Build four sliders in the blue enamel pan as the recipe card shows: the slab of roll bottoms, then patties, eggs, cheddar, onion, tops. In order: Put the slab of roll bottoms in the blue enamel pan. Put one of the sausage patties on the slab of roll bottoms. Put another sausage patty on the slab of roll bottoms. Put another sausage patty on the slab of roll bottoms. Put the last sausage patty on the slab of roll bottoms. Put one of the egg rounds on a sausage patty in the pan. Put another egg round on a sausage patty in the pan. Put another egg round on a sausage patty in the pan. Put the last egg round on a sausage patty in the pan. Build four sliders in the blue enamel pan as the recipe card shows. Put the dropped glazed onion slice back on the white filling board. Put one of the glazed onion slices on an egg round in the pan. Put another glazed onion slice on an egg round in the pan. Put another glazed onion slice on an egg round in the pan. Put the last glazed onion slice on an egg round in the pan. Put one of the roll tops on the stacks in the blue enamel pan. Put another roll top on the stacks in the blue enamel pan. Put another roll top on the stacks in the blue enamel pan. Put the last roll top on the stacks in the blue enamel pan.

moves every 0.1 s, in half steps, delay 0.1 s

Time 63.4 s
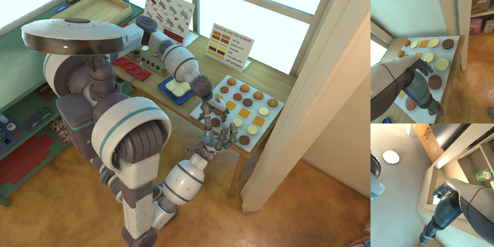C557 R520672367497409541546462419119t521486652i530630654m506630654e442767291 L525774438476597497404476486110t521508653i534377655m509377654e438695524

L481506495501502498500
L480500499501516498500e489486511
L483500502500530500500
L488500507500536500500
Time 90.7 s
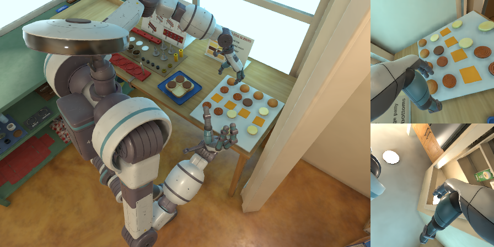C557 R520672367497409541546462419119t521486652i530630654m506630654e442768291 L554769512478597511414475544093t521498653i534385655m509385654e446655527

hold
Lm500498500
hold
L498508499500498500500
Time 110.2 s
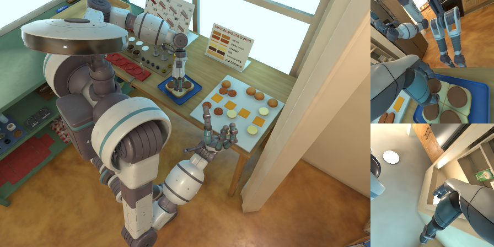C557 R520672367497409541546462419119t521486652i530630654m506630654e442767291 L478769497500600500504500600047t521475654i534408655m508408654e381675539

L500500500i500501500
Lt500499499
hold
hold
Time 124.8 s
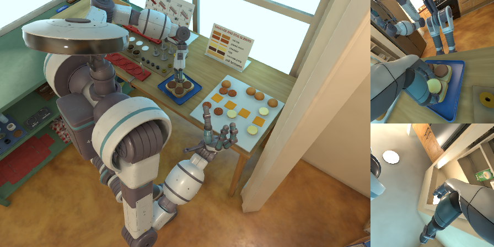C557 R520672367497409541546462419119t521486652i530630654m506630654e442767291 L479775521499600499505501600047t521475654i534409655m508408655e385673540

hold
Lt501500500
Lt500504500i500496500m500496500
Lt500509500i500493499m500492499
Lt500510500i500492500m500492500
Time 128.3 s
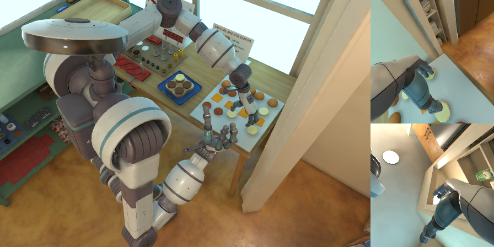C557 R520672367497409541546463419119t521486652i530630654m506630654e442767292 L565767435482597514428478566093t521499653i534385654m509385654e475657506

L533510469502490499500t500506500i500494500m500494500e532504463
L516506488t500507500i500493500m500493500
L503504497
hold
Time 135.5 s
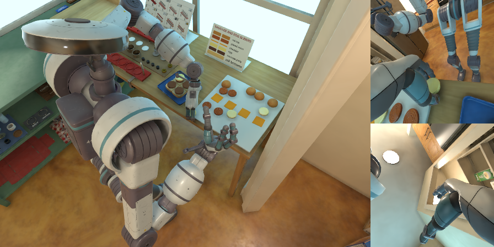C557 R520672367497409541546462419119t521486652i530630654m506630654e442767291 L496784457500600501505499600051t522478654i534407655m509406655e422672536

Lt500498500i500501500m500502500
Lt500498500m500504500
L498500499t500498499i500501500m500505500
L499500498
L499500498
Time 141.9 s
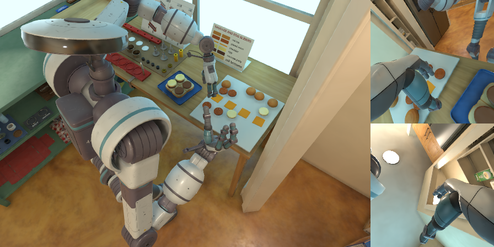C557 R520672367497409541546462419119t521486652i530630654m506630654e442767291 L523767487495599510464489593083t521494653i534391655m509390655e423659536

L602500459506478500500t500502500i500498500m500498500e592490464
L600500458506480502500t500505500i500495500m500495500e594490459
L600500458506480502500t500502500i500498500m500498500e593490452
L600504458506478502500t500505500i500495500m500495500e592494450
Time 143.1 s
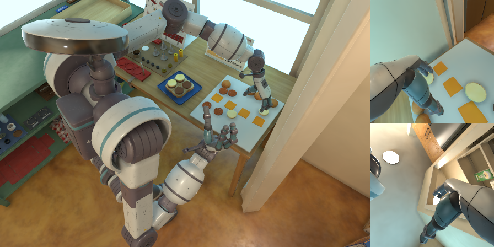C557 R520672367497409541546463419119t521486652i530630654m506630654e442767291 L586767461481597514428477565108t521506653i534378655m509378655e479661501

L540510484504492499500
L518508494502496499500
hold
hold
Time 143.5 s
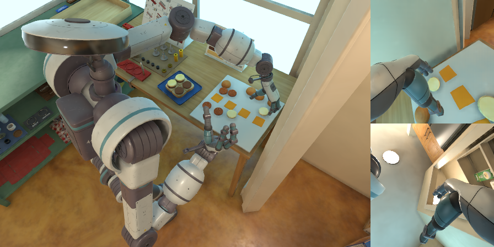C557 R520672366497409541546462419119t521486652i530630654m506630654e442767291 L594769457480597515424475561109t521507653i533377655m509377655e486665492

hold
L505514503e506504493
L511528505500498500500
L512534503
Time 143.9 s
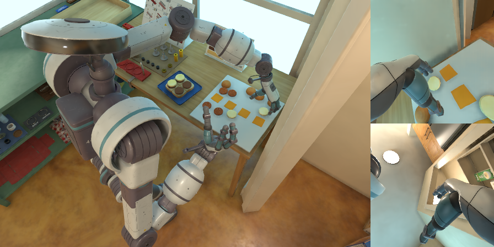C557 R520672367497409541546462419119t521486652i530630654m506630654e442767291 L595772458481597515424476560109t521507653i533377655m509377655e487666491

L511528505
L505516503501498498500
hold
hold
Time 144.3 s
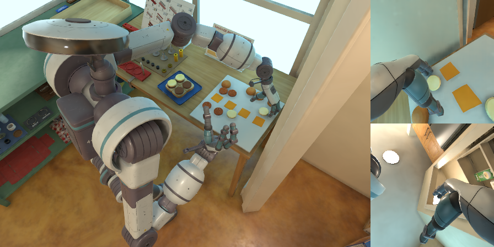C557 R520672367497409541546462419119t521486652i530630654m506630654e442767291 L596776459481597515423476559109t521507653i533377655m509377655e488670490

hold
L500502500
L502506501
L500510500
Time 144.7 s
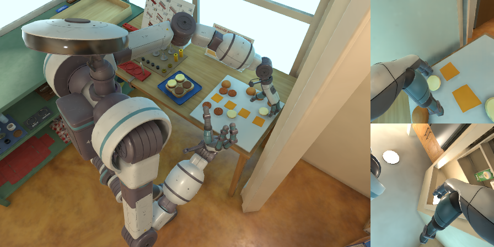C557 R520672367497409541546462419119t521486652i530630654m506630654e442767291 L596776459481597515423476559109t521507653i533377655m509377655e488670490

L498512499
L500510500
L500500500
Lm499499500
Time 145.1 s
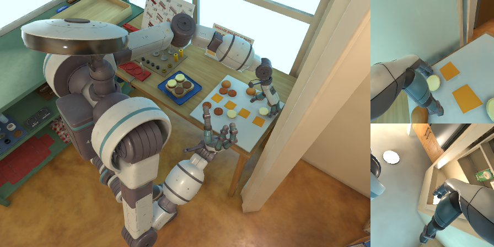C557 R520672366497409541546462419119t521486652i530630654m506630654e442767291 L596777458482597515423477559109t521507653i533377655m509378654e488671489

hold
hold
hold
hold
L489498510501504502500
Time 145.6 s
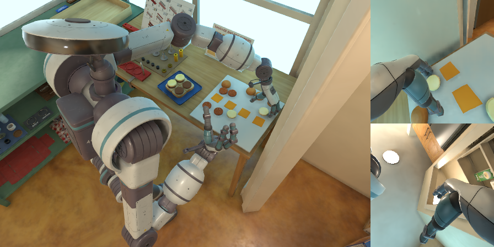C557 R520672367497409541546462419119t521486652i530630654m506630654e442767291 L596777459481597515423476559109t521507653i533377655m509377654e488671490

L478496521501508502500
L467496533500512500500
L458498541498516499500e468496541
L452500549499520502500
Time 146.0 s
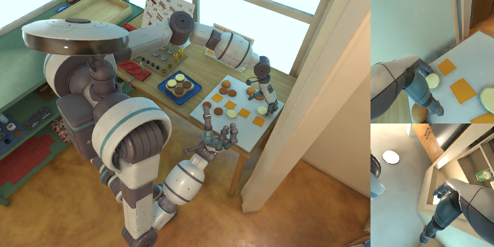C557 R520672366497409541546462419119t521486652i530630654m506630654e442767291 L592776462481597516427475563110t521507653i533377655m509377654e485670494

L453500554499522502500
L455502554499526502500
L458500557500528500500e466510536
L461500562500532500500e470510529
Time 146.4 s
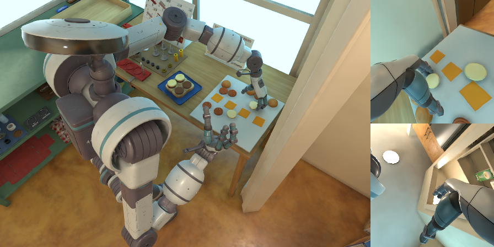C557 R520672367497409541546462420119t521486652i530630654m506630654e442767291 L582776473484597519438475575110t521507653i533377655m509377654e476671503

L466500566499534502500e475516522
L473502563499534502500e484518512
L478500560499530502500e488516507
L479498565500518500500e485508510
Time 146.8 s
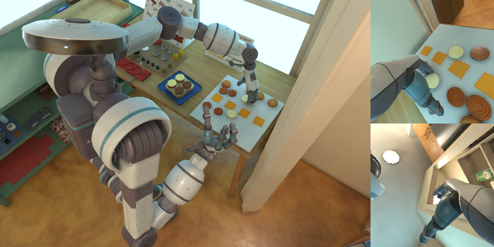C557 R520672367497409541546462420119t521486652i530630654m506630654e442768291 L575777487490597522459476588110t521507653i533377655m509377654e470674509

L474502568499508502500e481506516
L471502569e478504519
L473500570e478502519
L475498572m501500500e477502517
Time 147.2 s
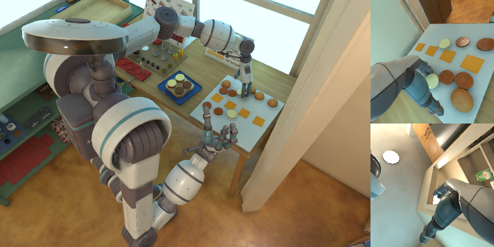C557 R520672367497409541546462419119t521486652i530630654m506630654e442767291 L569776503491597522467476591110t521507653i533377655m509377654e465676513

L474500568e479504515
L473500570502496501500e477502517
L472500567502492501500e475502518
L470500568500486500500e470498521
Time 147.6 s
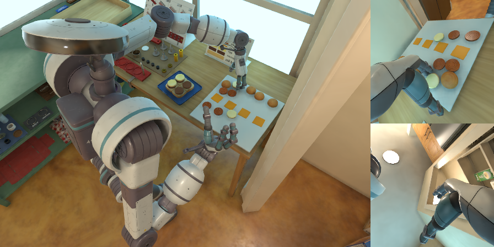C557 R520672367497409541546462419119t521486652i530630654m506630654e442767291 L564776516491597523466476591110t521507653i533377655m509377654e461677516

L466502566500482500500e467496524
L468500558500480500500
L470500550500482500500
L475500539502486501500
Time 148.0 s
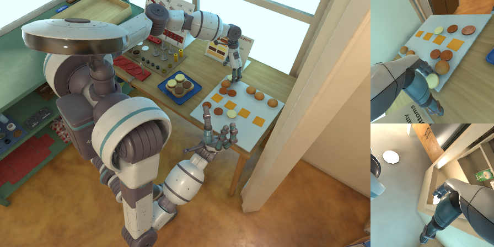C557 R520672367497409541546462419119t521486652i530630654m506630654e442767291 L556776531488597521454476585110t521507653i533377655m509377654e452676522

L481500526502490501500
L490498514
L497500505
L500500500500500500500
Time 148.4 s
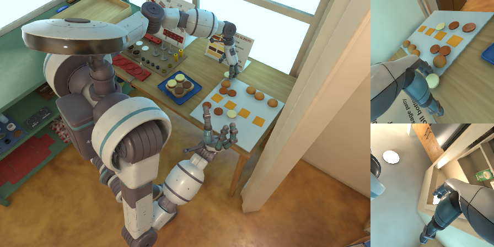C557 R520672367497409541546462419119t521486652i530630654m506630654e442767291 L552776536486597521449475582110t521507653i533377655m509377654e449676524

hold
L501498498500498500500t501499500i500501500m500502500
L506496493498492499500i500501500m500501500
L511488490499482498500t500494501i500503500m500504500e497486505
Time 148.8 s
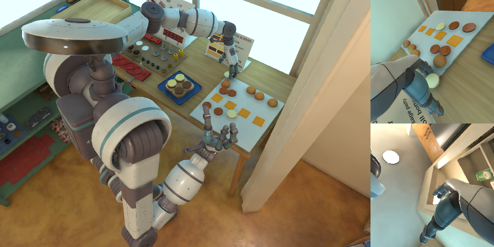C557 R520672367497409541546462419119t521486652i530630654m506630654e442767291 L553776536486597521448475582109t521506653i533377655m509377654e449676524

L511476490495466495500t500498500i500502500e477472517
L504466491493450494500t500497500i500504500m500505500
L498480491492438492500t500498499i500504500m500505500
L500492492493434488500t500496500i500505500m500506500e447468529
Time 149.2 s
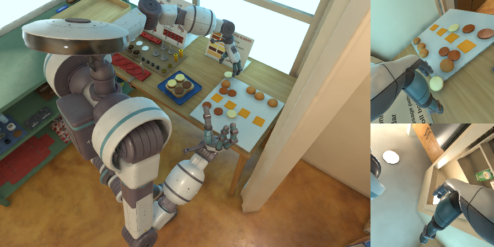C557 R521672367497409541546462419119t521486652i530630654m506630654e442767291 L554772533485598515429479568102t521503654i533380655m509381654e445671527

L502502494493432486500t500493500i500507500m500505500e457460524
L503504495493434486500t500495500i500505500m500506500
L503506495497444489500t500493500i500506500m500505500e493442504
L503508495498454491500t500497500m500505500
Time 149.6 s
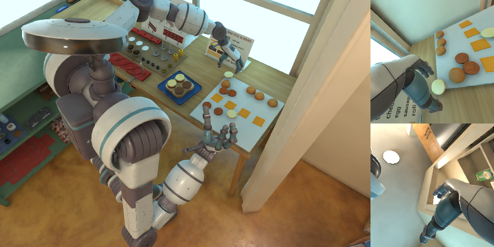C557 R520672367497409541546462419119t521486652i530630654m506630654e442767291 L555771532489599503404488526088t521496654i533388655m509388654e436662531

L505504495500458492500t500496500i500504500m500505500
L503506497502464492500t500497500i500504500m500505500e551414470
L501502498502472494500t500497500i500504500m500505500
L500502500501476496500t500497500i500504500m500504500e543446470
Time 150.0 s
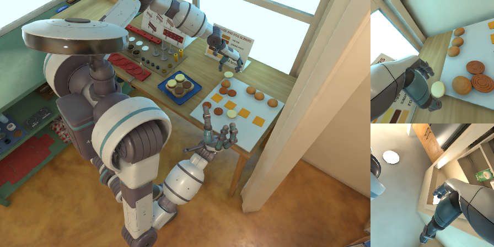C557 R520672367497409541546462419119t521486652i530630654m506630654e442768291 L556772531495600500400495495078t522492654i533393655m509394654e443647528

L499502502501478498500t500497500i500504500e524474481
L500506500501480498500t500496500m500502500
L502516501501486498500i500502500
L501528502501490498500m500502500
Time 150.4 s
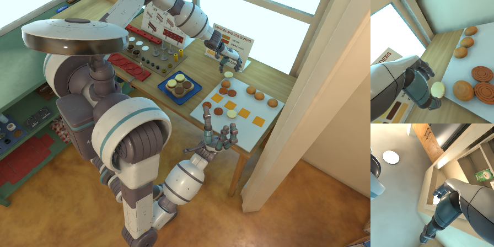C557 R520672366497409541546462419119t521486652i530630654m506630654e442767291 L556772531497600500402497479070t522488654i533398655m509398654e448640524

L503530503t500495500i500503500m500503500e481552518
L501532502t500499500i500501500m499500500e479556517
L498534501t500499500i500501500m499500500e479558517
L498530499i500499500m500498500e480552513
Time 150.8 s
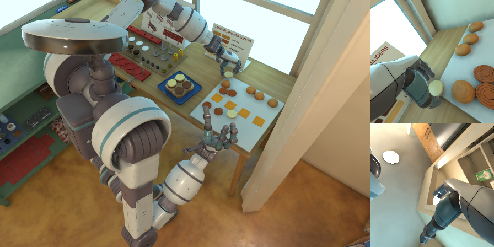C557 R520672367497409541546462419119t521486652i530630654m506630654e442767291 L557779531498600500403498475064t522484654i533400655m509400655e445650527

L500516500e487532509
Le495510503
hold
hold
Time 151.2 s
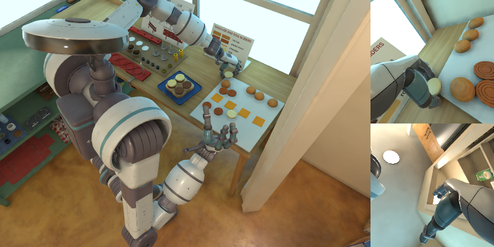C557 R520672367497409541546462419119t521486652i530630654m506630654e443767291 L556783531498600500403498475066t522485654i533399655m509399654e442656529

L499502504t500498500i500502500m500502500e495508503
L498502506t500495500i500505500m500506500e490512506
Lt500491500i500509500m500509500e493508504
Lt500491500i500505500m500505500
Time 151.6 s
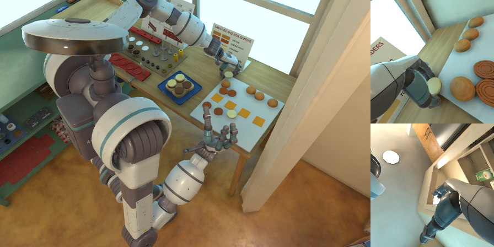C557 R520672367497409541546462419119t521486652i530630654m506630654e442767291 L556783532498600500403498475062t522483654i533401655m509401655e441658529

Lt500496500i500505500m500505500
Lt500497500i500504500m500504500
Lt500499500i500503500m500502500
Lt500498499i500502499
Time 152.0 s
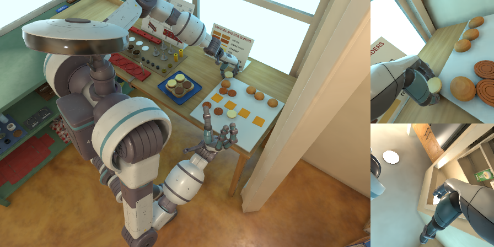C557 R520672367497409541546462419119t521486652i530630654m506630654e442768291 L556783532498600500403498475047t522476654i533408655m509409655e441658529

Lt500497499i500502499m500501499
Lm500502500
Li500502500
hold
L500498500
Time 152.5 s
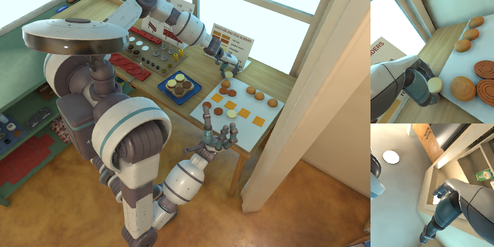C557 R520672367497409541546462419119t521486652i530630654m506630654e442768291 L556783532498600500403498475044t522475653i533410654m509410655e441658529

L500488500t500499500i500501500m500499500e491498504
L498474499t500500501i500499500e481496508
L496454499t500501500m500498500e465496514
L488438497i500499500m500499500e449500522
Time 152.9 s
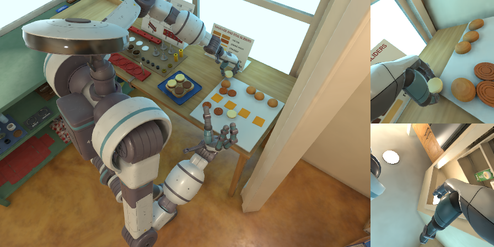C557 R520672367497409541546462419119t521486652i530630654m506630654e442767291 L556779532498600500403498475046t521475653i533409654m509409655e439658530

L468434489500504500500e424506530
L443438481500508500500e414494529
L420458475500510500500t500499500e410482526
L405482469500512500500e409484522
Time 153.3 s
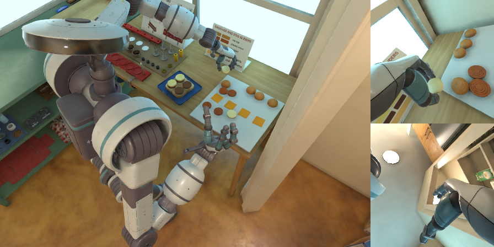C557 R520672367497409541546462419119t521486652i530630654m506630654e442767291 L548766529499600501402499478047t521476653i534408654m509408655e424657536

L396504464498514499500e406494521
L396500464498516499500e405492516
L394502464498516501500e406492510
L396500464498514501500t500498500e405492506
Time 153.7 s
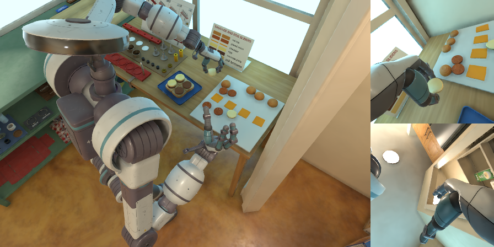C557 R520672367497409541546462420119t521486652i530630654m506630654e442767291 L526765521500600501401500488047t521476653i534408654m509408655e404655540

L394500464498514501500e398506502
L394504464498514501500e393520499
L400502465498514499500e398512494
L409502470498514499500
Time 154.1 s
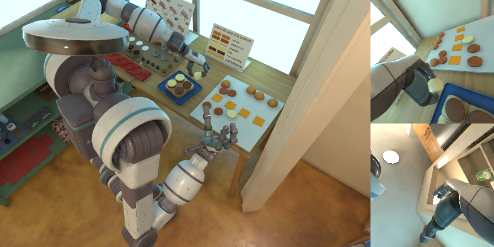C557 R520672367497409541546462420119t521486652i530630654m506630654e443768291 L501765513500600501400500500046t521475653i534408654m509408655e376658540

L432506476499510502500e435508489
L457510484499506502500e457520491
L480510491e478514496
Li501501501e494506498
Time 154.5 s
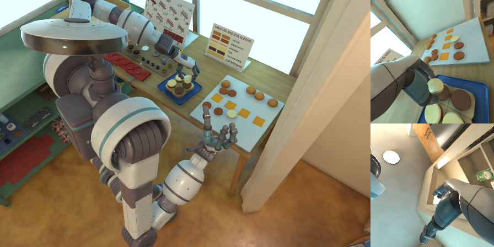C557 R520672367497409541546462419119t521486652i530630654m506630654e442767291 L491766510500600501400500505046t521475653i534408654m509408655e366660538

Lt500500501
hold
hold
Lt500500499
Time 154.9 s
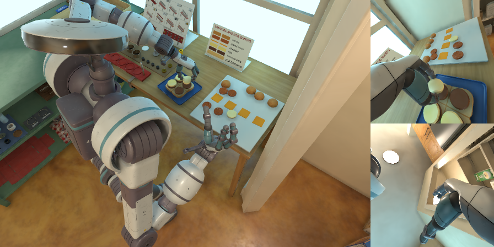C557 R520672367497409541546462419119t521486652i530630654m506630654e442767291 L491767509500600501400500505046t521476654i535409656m509408655e365661538

Li499501499
hold
L499506502i499500499
L499516502t500499500
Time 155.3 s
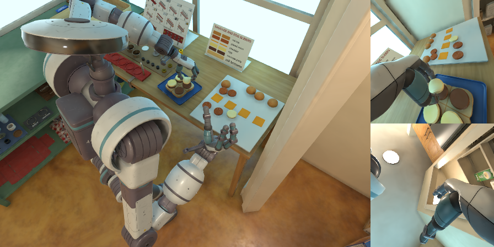C557 R520672367497409541546462419119t521486652i530630654m506630654e442767291 L491767510500600501400500505047t521476653i534409655m509408655e366661538

L499524504
L501530504
L501530504
L499524502498500499500
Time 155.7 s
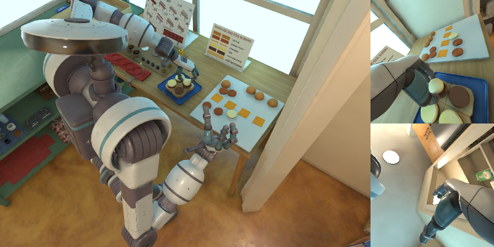C557 R520672367497409541546462419119t521486652i530630654m506630654e442767291 L491772510500600500400500505047t521476653i533409654m509408655e367663538

L499514502
hold
hold
Lt500499500
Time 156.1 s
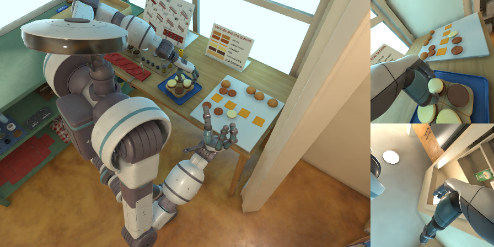C557 R520672367497409541546462419119t521486652i530630654m506630654e442767291 L491775510500600500400500505047t521476653i533409654m509408655e368664538

Lt499500500i500499500m500499500
Lt500504500i500496500m500496500
Lt500509500i500491500m500492500
Lt500509500i500491500
Lt500505500i500495500
Li500499500
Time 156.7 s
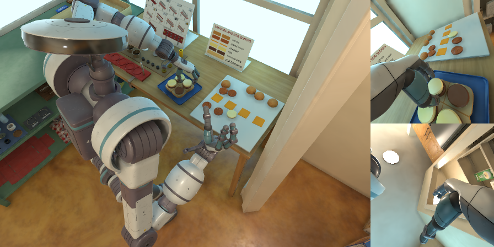C557 R520672367497409541546462419119t521486652i530630654m506630654e442767291 L491775510500600500400500505061t521483653i534401654m509402655e367664538

Li500501500
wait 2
L505482497
L511466490t500501500i500499500m500498500
L530460471501492502500t500503500i500497500m500496500
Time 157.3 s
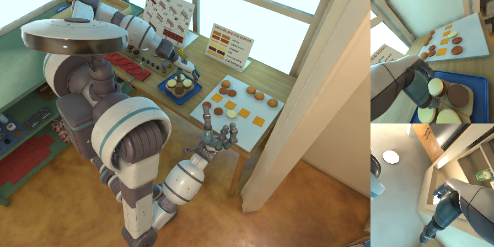C557 R520672367497409541546462419119t521486652i530630654m506630654e442767291 L491774510500600500400500505064t521484653i534400654m509400655e367664538

L551468449500482506500t500501500i500499500m500498500e560506510
L570480432499474510500t500504500i500496500m500496500e592514512
L580494424497470510500t500501500i500499500m500499500e615524510
L583500421499470510500t501505500i500496500m500496500e628528503
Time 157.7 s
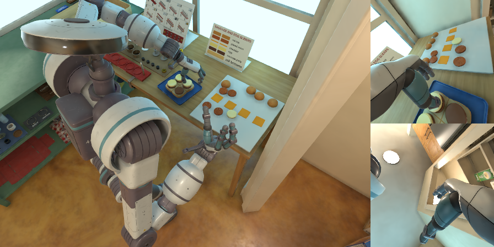C557 R520672367497409541546462419119t521486652i530630654m506630654e442767291 L500767501496600499400496493068t521486653i534398655m509397655e378665540

L579504420499470510500t501501500i500499500m500499500e634530494
L581496420500468508500t500504500i500496500m500496500e637522484
L580502418500468508500t500501500i500499500m500499500e639524477
L581500420498468508500t500504500i500496500m500496500e637524468
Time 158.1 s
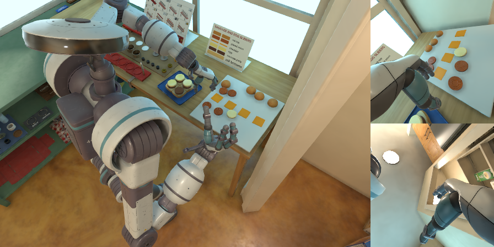C557 R520672367497409541546463419119t521486652i530630654m506630654e442767292 L517767484489599496405489470074t521489653i534395655m509394655e406670539

L581502420496470509500t500501500i500499500m500499500e632524460
L581502422496470509500t500505500i500496500m500496500e628522453
L581500422496470509500t500501500i500499500m500499500e622522445
L576500425496470507500t500505500i500496500m500496500e613520441
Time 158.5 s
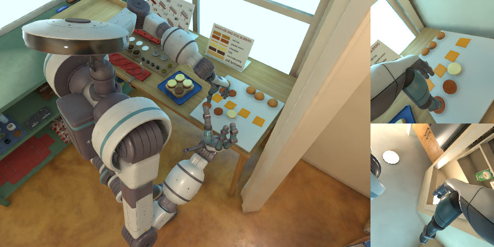C557 R520672367497409541546463419119t521486652i530630654m506630654e442768292 L535767467484598490416481450080t521492653i534392655m509391655e435675531

L568502431498472506500t500501500i500499500m500499500e598520443
L548508451499482504500t500505500i500495500m500495500e568518456
L529508470499490502500t500507500i500493500m500493500
L511506490t500510500i500490500m500490500
